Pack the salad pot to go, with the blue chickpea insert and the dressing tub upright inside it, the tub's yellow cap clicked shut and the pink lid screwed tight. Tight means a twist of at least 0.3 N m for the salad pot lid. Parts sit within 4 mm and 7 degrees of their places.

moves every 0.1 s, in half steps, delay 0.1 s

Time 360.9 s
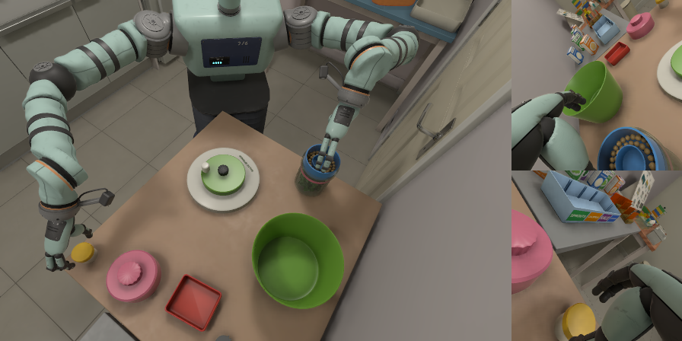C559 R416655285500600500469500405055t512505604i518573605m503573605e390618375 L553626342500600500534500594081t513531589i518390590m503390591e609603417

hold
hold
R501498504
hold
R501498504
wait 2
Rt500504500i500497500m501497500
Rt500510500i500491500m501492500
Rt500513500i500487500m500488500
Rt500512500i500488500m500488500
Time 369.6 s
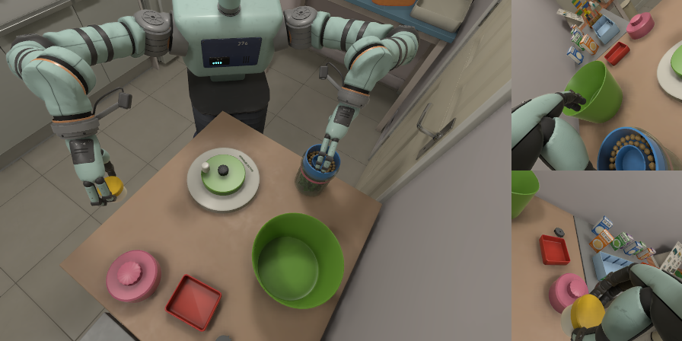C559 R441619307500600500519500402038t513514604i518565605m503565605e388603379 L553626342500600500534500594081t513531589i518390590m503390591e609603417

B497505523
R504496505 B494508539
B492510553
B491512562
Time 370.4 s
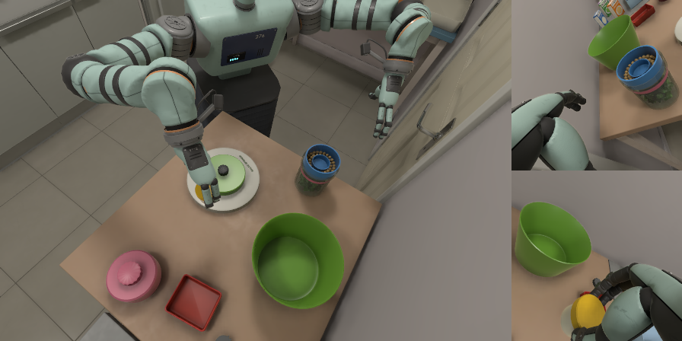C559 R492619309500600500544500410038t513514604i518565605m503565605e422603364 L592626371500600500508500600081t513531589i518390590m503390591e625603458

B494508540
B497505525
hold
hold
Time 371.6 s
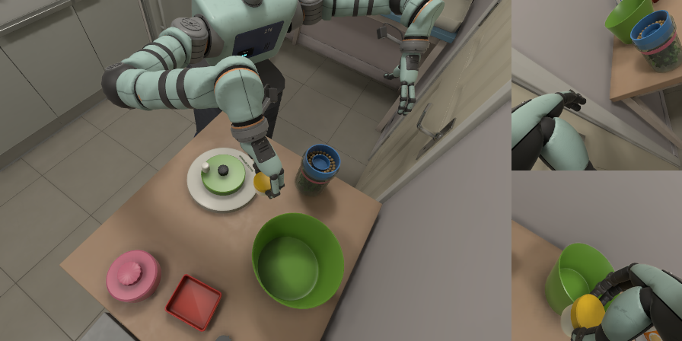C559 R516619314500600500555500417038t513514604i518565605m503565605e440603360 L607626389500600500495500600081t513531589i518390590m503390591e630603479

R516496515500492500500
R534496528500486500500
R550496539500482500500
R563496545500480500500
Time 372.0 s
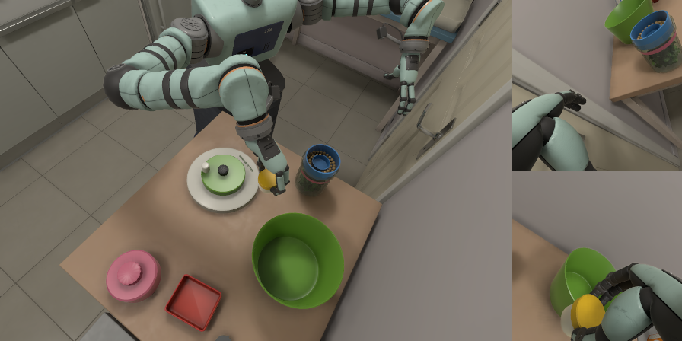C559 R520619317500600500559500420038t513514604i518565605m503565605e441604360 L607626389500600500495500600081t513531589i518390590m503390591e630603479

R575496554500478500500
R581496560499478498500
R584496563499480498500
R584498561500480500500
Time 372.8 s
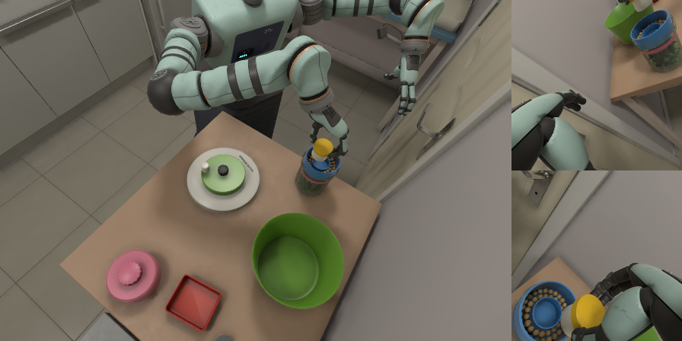C559 R552621340500600500582500443038t513514604i518565605m503565605e464604357 L607626389500600500495500600081t513531589i518390590m503390591e630603479

R505516507499490498500
R499504503
R497498503500500500500
hold
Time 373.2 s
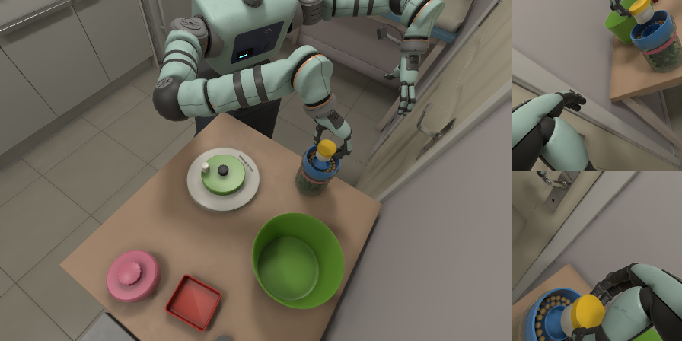C559 R555625342500600500586500449038t513514604i518565605m503565605e465607357 L607626389500600500495500600081t513531589i518390590m503390591e630603479

R498496501
R500496500
R506500504496500501500
R509504507492500503500
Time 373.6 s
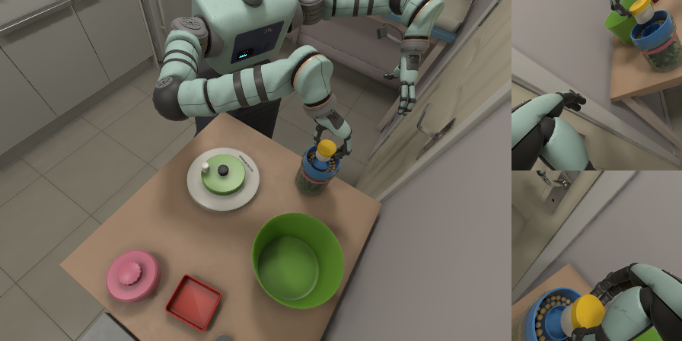C559 R555625342500600500586500449038t513514604i518565605m503565605e465607357 L607626389500600500495500600081t513531589i518390590m503390591e630603479

R506516506494500502500
R501528502
R496538501
R496540501
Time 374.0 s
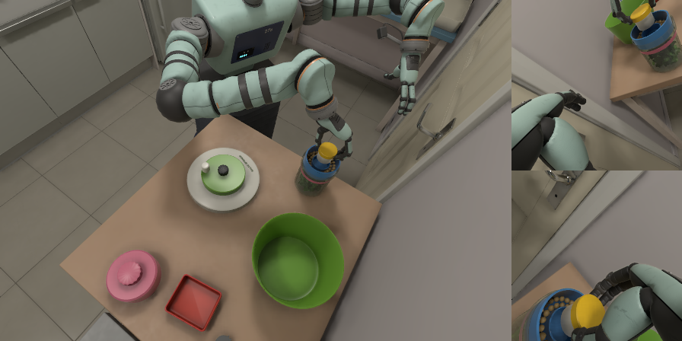C559 R557629343499600496586499449038t513514604i518565605m503565605e466609356 L607626389500600500495500600081t513531589i518390590m503390591e630603479

R498528501
R499518503
hold
hold
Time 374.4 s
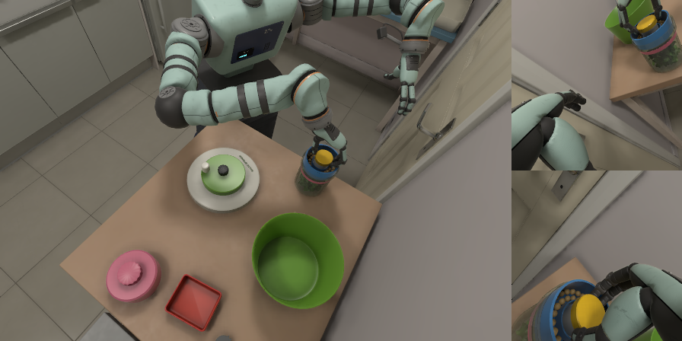C559 R557636343499600496586499449038t513514604i518565605m503565605e465613356 L607626389500600500495500600081t513531589i518390590m503390591e630603479

R498498501
hold
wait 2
Rt501510498i499494499m500496499 L494500494499498509500
R496498501500502500500t500501500i500499500m500499500 L489502487500496517500
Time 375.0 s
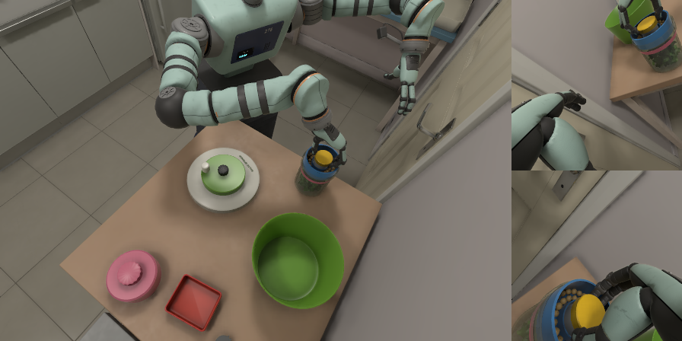C559 R557636343499600496586499449039t513514604i518565605m503565605e465613356 L607626389499600500495500600081t513531589i518390590m503390591e630603479

Rt500499500i500501500m500501500 L484506478499496520500
Rt500499500i500502500m500502500 L480508473497496522500
R499498503500502500500t500499500i500502500m500503500 L476510468498496524500
R499494503t500498500i500503500m500503500 L473510465498496524500
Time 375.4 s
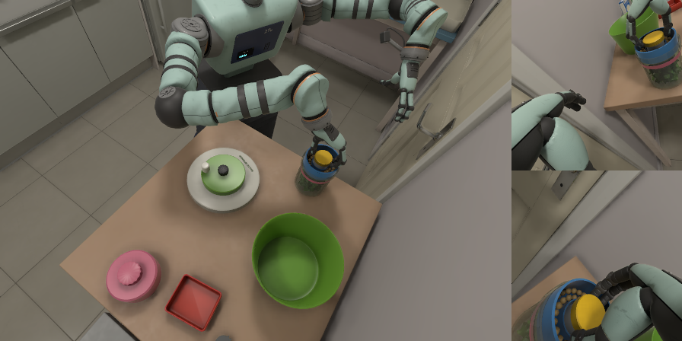C559 R556636343499600496586499448043t513511604i518567605m503567605e465613356 L603628383483599499492500600081t513531589i518390590m503390591e629606476

R498476501500506500500t500491500i500508500m500508500 L472512463497496522500
R492458496500512500500t500487500i500513500m500513500 L473512465497496522500
R472454487500514500500t500483500i500517500m500517500 L473510465497496522500
R448458474499516498500t500485499i500515499m500515500 L473512465497496522500
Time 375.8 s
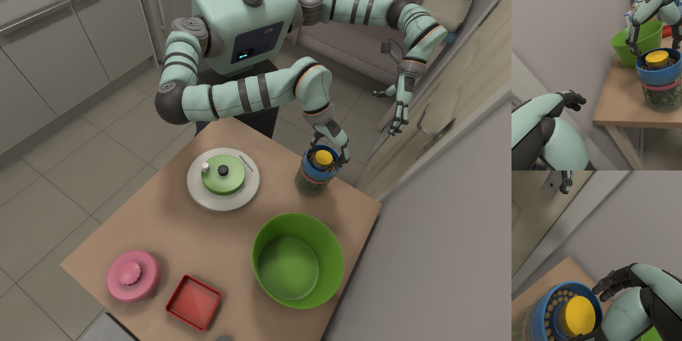C559 R555631341498600497582500443063t513502605i518577605m503577605e466610356 L597631375466594497489500599081t513531589i518390590m503390591e628610469

R426474461499516498500 L470512464496496523500
R412488451500516500500 L470512464496494523500
R409496448503516501500 L472512463496494523500
R409496448502516499500 L472512463496496523500
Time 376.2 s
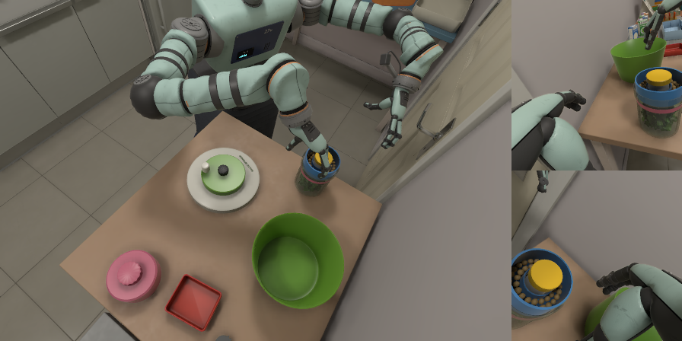C559 R539627332499600497575499433081t513490603i518589604m503589605e454607357 L590634366450586493486500599081t513531589i518390590m503390591e626615463

R409496448500516500500 L473514465496496523500
R410496450501516502500 L473514465496494523500
R410496450500516500500 L473514467496494523500
R410496450500518500500 L473516467496496523500
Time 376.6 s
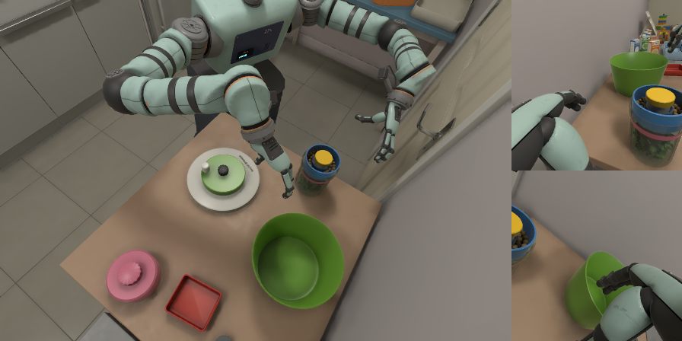C559 R519627319499600498566499425081t513490603i518589604m503589605e439607360 L584637357436576489482500598081t513531589i518390590m503390591e623621457

R411498449500518500500 L474522469496496523500
R411498449500516500500 L475528473496496523500
R412496451500516500500 L477532478494494524500
R412496451501516502500 L479536484494494524500
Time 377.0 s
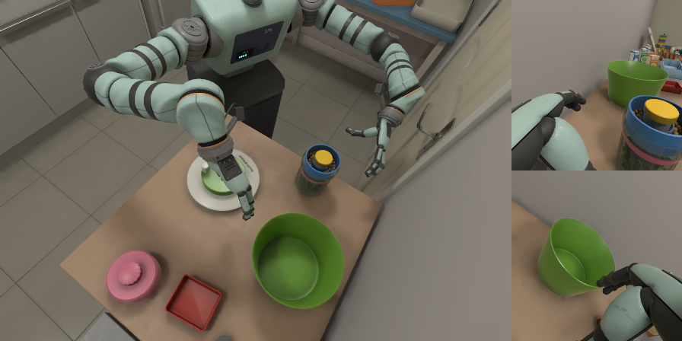C559 R499627307499600499556499417081t513490603i518589604m503589605e428607364 L578642350424563484480500598081t513531589i518390590m503390591e620629452

R412496451501516502500 L485538493496496523500
R412496451498516501500 L489534498496496523500
R412496451498516501500 L492528501495496521500
R410496452500516500500 L494520502494496519500
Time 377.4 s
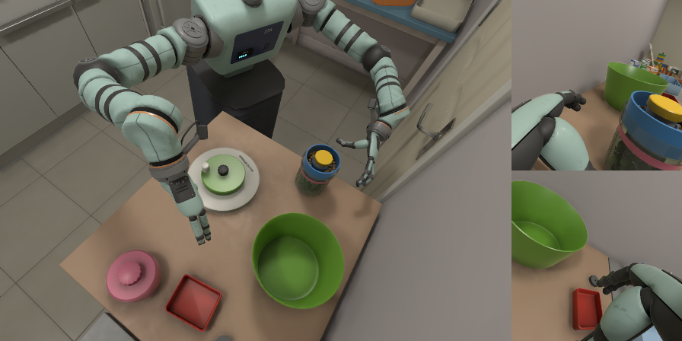C559 R482627297499600499547500411081t513490603i518589604m503589605e422607367 L575650348416550480477499597081t513531589i518390590m503390591e618640452

R412498451500516500500 L497508503
R413496448498518501500
R414500450498518501500 L501498504
R417508453500516500500
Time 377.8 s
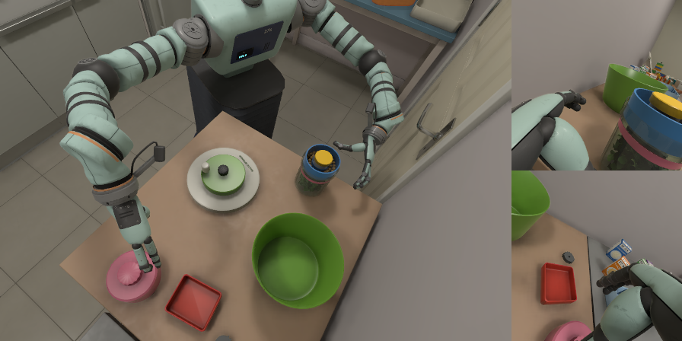C559 R460627283500600500533500406081t513490603i518589604m503589605e421607368 L574653347412543477475500597081t513531589i518390590m503390591e617645453

R431534461500516500500
R447562470498516501500
R471574485498516501500
R491572499498516501500e486518503
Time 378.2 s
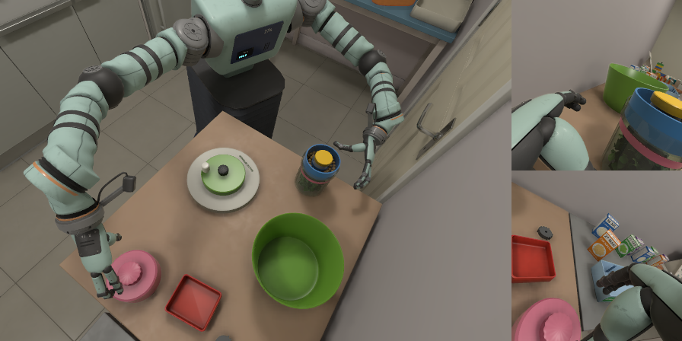C559 R446637274500600500522500402081t513490603i518589604m503589605e423611366 L574653347412543477475500597081t513531589i518390590m503390591e617646453

R499558504500516500500e492512503
R501542504500514500500
R501520504
R501504504500502500500
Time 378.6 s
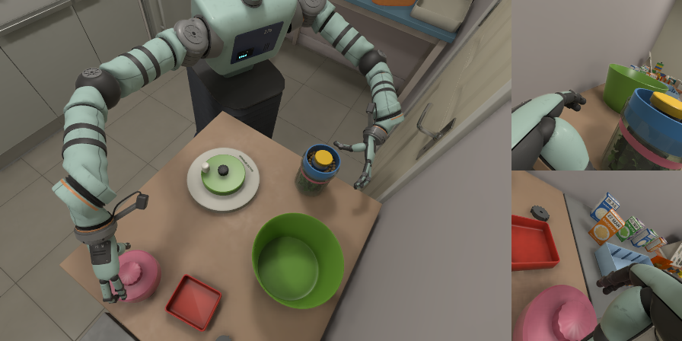C559 R445650274500600500511500401081t513490603i518589604m503589605e420613367 L574653347412543478475500597081t513531589i518390590m503390591e617645453

L499496503
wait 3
R501494504
R502494506 L499496504
hold
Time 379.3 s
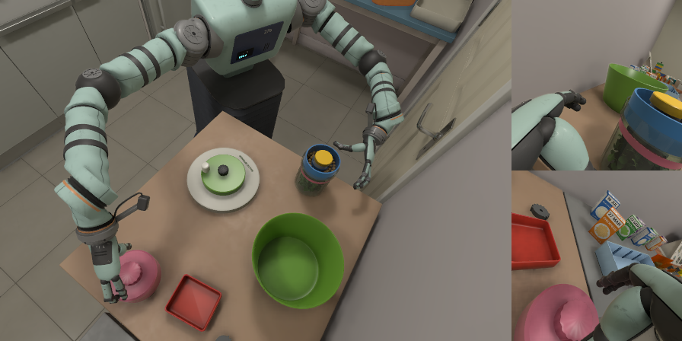C559 R445650274500600500511500401081t513490603i518589604m503589605e420614367 L574653347412543478475500597081t513531589i518390590m503390591e617646453

L501496504
L501496504
hold
R501502502t500510501i500495501m501494500 L492500501t500496504i500506504m500505504
R501514502t500515501i500489501m501489500 L476506498
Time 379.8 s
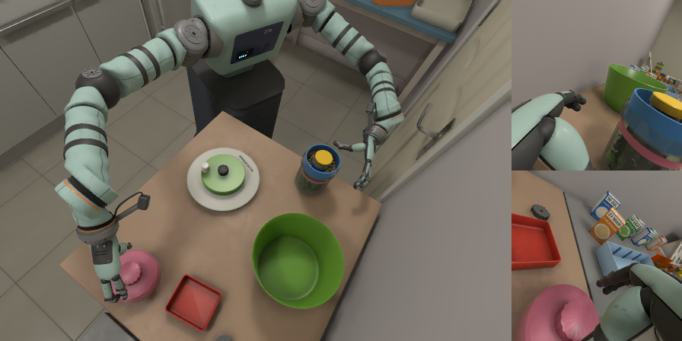C559 R446650274500600500511500401081t513490603i518589604m503589605e420614367 L574653347412543477475500597081t513531589i518390590m503390591e617645453

R499524503t500515501i500488501m500488500 L459512493t500496504i500505504m500505504
R499528503t500512500i500488500m500488500 L443518491i500503503m500504503e480504480
R499522503t500512500i500489500m500488500 L440520492t500498502e479504478
R501510502t500513500i500489500m500488500 L449518493e478506480
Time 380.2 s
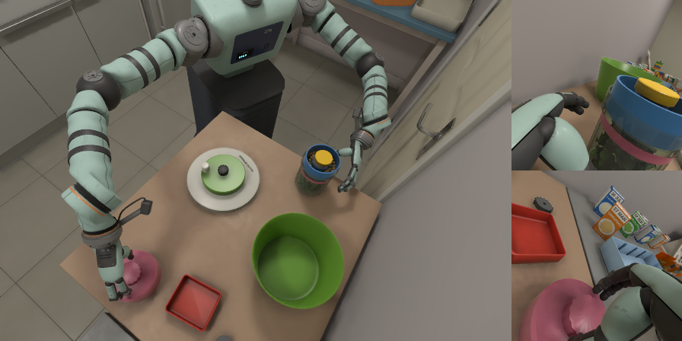C559 R445656274500600500511500401055t513507605i518574606m503575605e419615367 L564657345412543478475500597081t513526594i517396595m503396596e614646450

R501502504t500513500i500489500m500488500 L460512495t500500499i500502501e481506482
R501498504t500498500i500498500m500488500 L473506497t500495503i500506503m500503502e484504486
R501498504t500507498i499495499m500499499 L485504501t500499501i500501501m500500501e490504491
Rt501518496i499490498m500497498 L494500502t500494504i500504502m500502501
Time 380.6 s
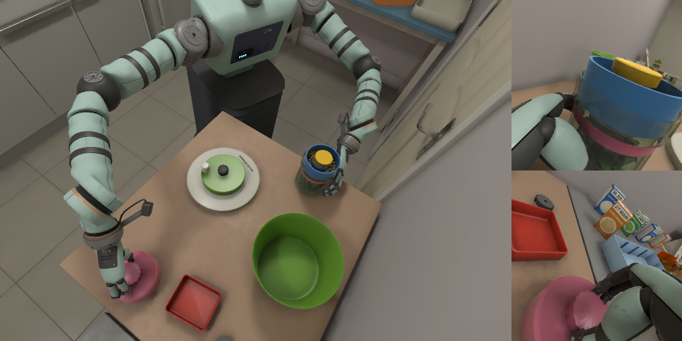C559 R445657273500600500511500401044t513510605i518567606m503565606e419616367 L556660343412543478475500597081t513524595i517400597m503398598e611647447

Rt502529494i499486498m500496498 Lt500487506i500508503m500505501
Rt502526494 Lt500502499i500498498m500499499
Rt502526493i500484497m500492498 Lt500505497
R501486504500494500500t502526493i500482496m501490498 Lt500503499i500499501m500502503
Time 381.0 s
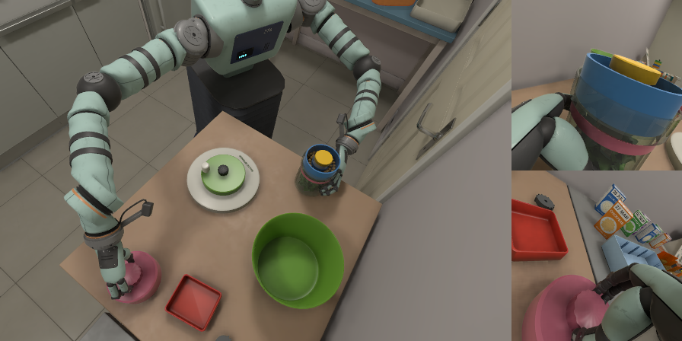C559 R445657274500600500511500401041t513514604i518568605m503567605e419616367 L556660343412543478475500597081t513516599i517404599m503401598e611647446

R504468505500482500500 Lt500498501i500501501m500504503
R512446510498472501500 Lt500496502i500503502m500505503
R521430518500466500500t501519496i499487498m500493499 Lt500496502i500504503m500505503
R532418523500464500500t501521495i499486498 Lm500505503
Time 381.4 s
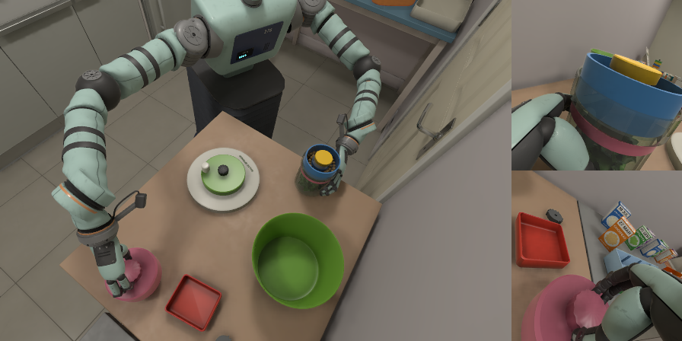C559 R447649274500600500526500404041t513514604i519567605m503567605e419615367 L556660343412543478475500597081t513519598i517402598m503402601e611647446

R540412528500464500500t502524494i499484497m500492498 Li500504503m500504503
R545408530500464500500t502527493i499482497m501491498 Lt500498501i501499499m500505503
R548408532500464500500 Lm500505502
R553416536500464500500 Lt500498501m500506501
